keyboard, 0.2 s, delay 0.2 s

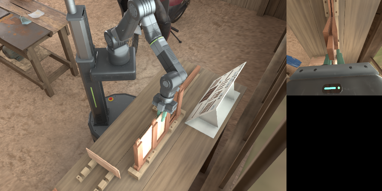R 73 1040 707, -17 96 -23, 82 0 -57, 14. Base. Camera 2072, -1 77 63, 100 1 0

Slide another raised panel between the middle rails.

> z20
